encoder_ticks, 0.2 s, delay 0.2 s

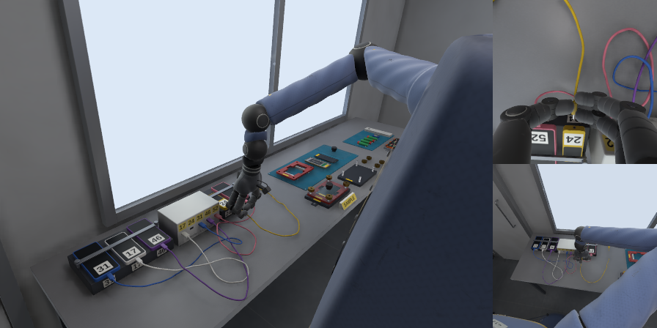R joints 96 49 -117 120 -65 -16 68, 657 -268 57, 15 0 -99, 0 100 0, 0, tips 0 -13 159, 15 9 160, -15 11 161. Torso joints 744. Base. Camera 39 439 707, 59 -68 -44, -74 -67 4
3142,2604,716,3415,1305,1866,2826,0,0,-13,159,15,9,160,-15,11,161,744,0,0,2048

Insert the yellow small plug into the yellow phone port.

3120,2603,738,3392,1307,1860,2796,0,0,-9,157,15,7,159,-15,7,159,745,0,0,2048
